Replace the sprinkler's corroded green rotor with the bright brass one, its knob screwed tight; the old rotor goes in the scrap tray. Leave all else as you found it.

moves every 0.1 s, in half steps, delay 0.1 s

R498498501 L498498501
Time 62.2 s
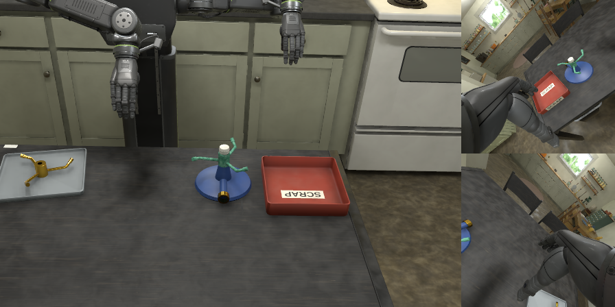C534 R443650526500600500504500400080t513490603i518589604m503590605r489590602l476588586e371590573 L546638588500600500496500600081t513510603i518411604m503410605r489410602l476412586e550628678

B500502500
B502509500
B504518499
B506527499
B507536499
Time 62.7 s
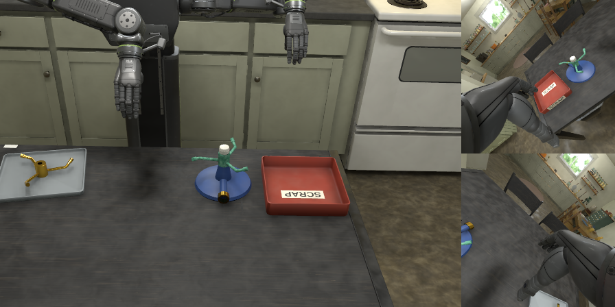C534 R449650525500600500504500400080t513490603i518589604m503590605r489590602l476588586e378590572 L551637587500600500496500600081t513510603i518411604m503410605r489410602l476412586e557628676

B509543499
B510549499
B511554499
B512558498
B512561498
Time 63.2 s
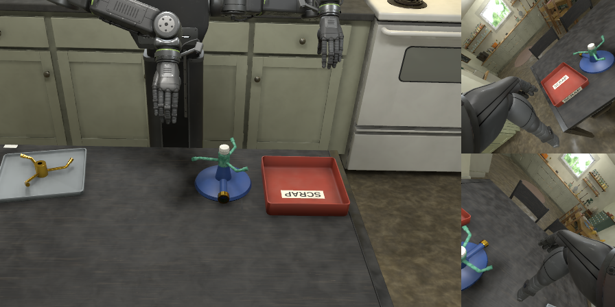C534 R476650520500600500504500400080t513490603i518589604m503590605r489590602l476588586e404590568 L578638582500600500497500600081t513510603i518411604m503410605r489410602l476412586e584628671

B512562498
B512562499
B513560499
B512557498
B511552498
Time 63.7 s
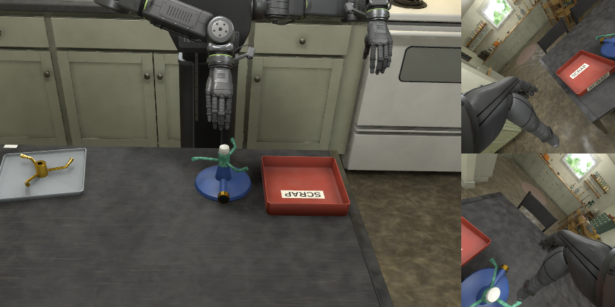C534 R508650515500600500503500400080t513490603i518589604m503590605r489590602l476588586e436590563 L611638576500600500497500600081t513510603i518411604m503410605r489410602l476412586e617628665

B509547499
B508541499
B507533499
B505525499
B503516500
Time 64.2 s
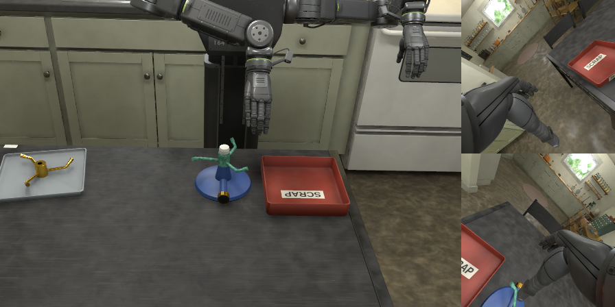C534 R528650511500600500503500400080t513490603i518589604m503590605r489590602l476588586e455590560 L631638572500600500498500600081t513510603i518411604m503410605r489410602l476412586e637628661

B502507500
hold
hold
hold
hold
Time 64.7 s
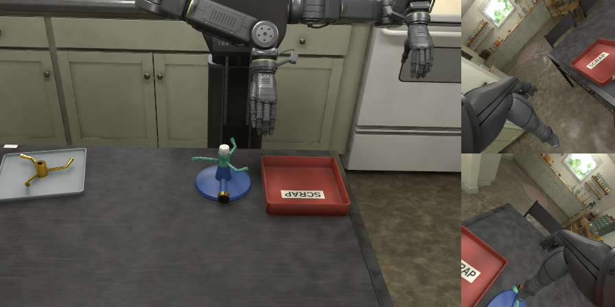C534 R528650511500600500503500400080t513490603i518589604m503590605r489590602l476588586e457590559 L632638571500600500498500600081t513510603i518411604m503410605r489410602l476412586e639628660

hold
hold
hold
hold
hold
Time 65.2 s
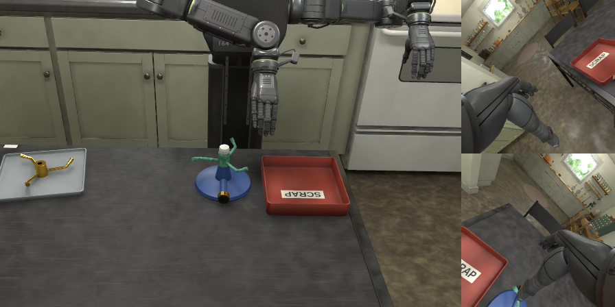C534 R529650511500600500503500400080t513490603i518589604m503590605r489590602l476588586e458590559 L632638571500600500498500600081t513510603i518411604m503410605r489410602l476412586e639628660

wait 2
L498500501
L494502501500502502500
L491506496499504504500e501510494
L487512493499508506500e501518488
L484518488500510510500e502524484
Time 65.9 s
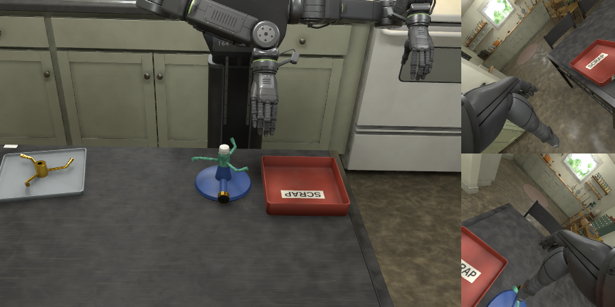C534 R529650511500600500503500400080t513490603i518589604m503590605r489590602l476588586e458590559 L631639570497600500500500600081t513510603i518411604m503410605r489410602l476412586e639629660

L477524484499514512500e501528480
L470528479498518516500e501532478
L463530475496522516500e500538467
L456532469496526518500e500540465
L447532463495528519500e500542457
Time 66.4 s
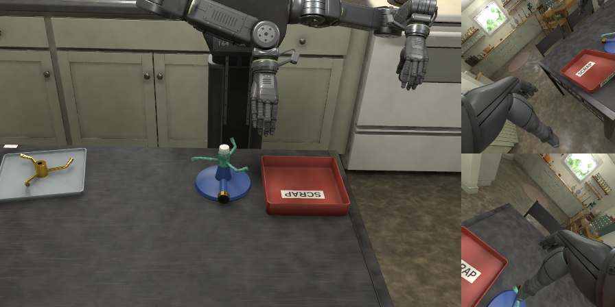C534 R529650511500600500503500400080t513490603i518589604m503590605r489590602l476588586e458590559 L625645565487599500513502599081t513510603i518411604m503410605r489410602l476412586e639636654

L440532459493532519500e498544448
L431530455493536519500e497542442
L421526451491538519500e497538434
L414522449492542517500e497532427
L407518449490544516500e495528425
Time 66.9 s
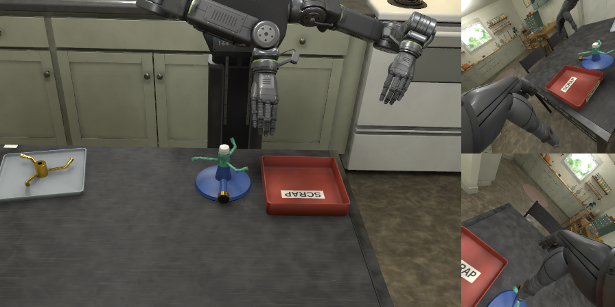C534 R529650511500600500503500400080t513490603i518589604m503590605r489590602l476588586e458590559 L610652555474596501538510592081t513510603i518411604m503410605r489410602l476412586e639644642

L403512450489546512500e493520416
L400508452489548510500e494512414
L400504454488548507500
L403500459489546504500e492492414
L408498464487546501500e491484416
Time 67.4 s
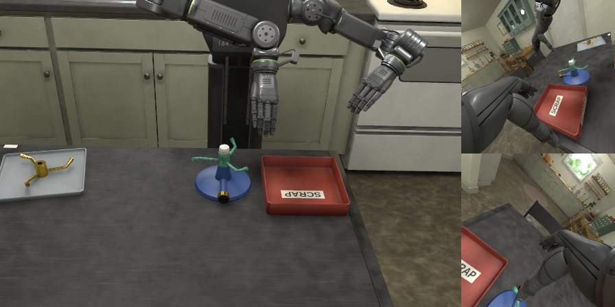C534 R529650510500600500503500400080t513490603i518589604m503590605r489590602l476588586e458590559 L590654544468595505566519572081t513510603i518411604m503410605r489410602l476412586e638646624

L415498468488544497500e492474420
L423498471489542493500e493464424
L434498476488538491500e492458430
L445498479488534489500e494450439
L459500482491530488500e494448447
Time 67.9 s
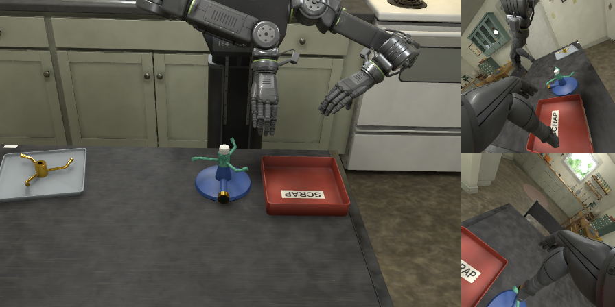C534 R529650510500600500503500400080t513490603i518589604m503590605r489590602l476588586e458590559 L574654538475597506586519547081t513510603i518411604m503410605r489410602l476412586e636638608

L471500483491526486500e496442456
L483500484492522484500e496444464
L493502486492518484500e497444470
L503502488493514484500e497444477
L509500488493512484500e498448483
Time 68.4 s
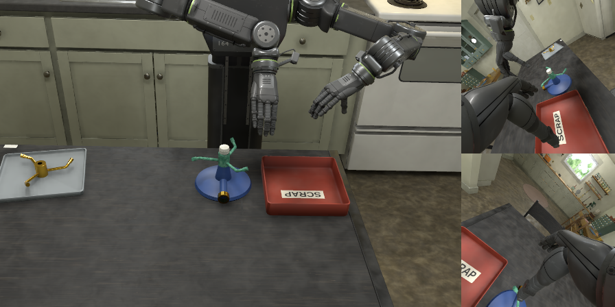C534 R529650511500600500503500400080t513490603i518589604m503590605r489590602l476588586e458590559 L572655533488599504595510531081t513510603i518411604m503410605r489410602l476412586e636626600

L515500489495510485500e499450487
L517500490495508486500e498456489
L518498492495504488500e499464494
L518496494496502491500e501470496
Re504500499 L515496495496502491500e499474498
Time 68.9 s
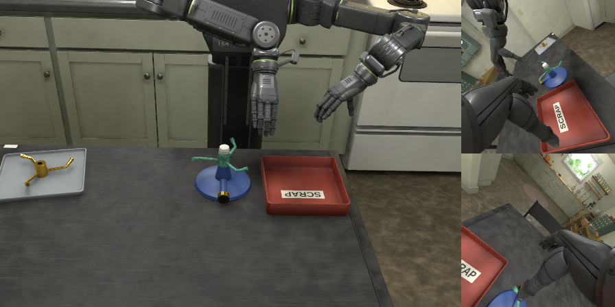C534 R529650510500600500503500400080t513490603i518589604m503590605r489590602l476588586e458590559 L576655531497600501596503526081t513510603i518411604m503410605r489410602l476412586e636617599

L513498497e499482498
Le497488495
L504498501499500498500
hold
hold
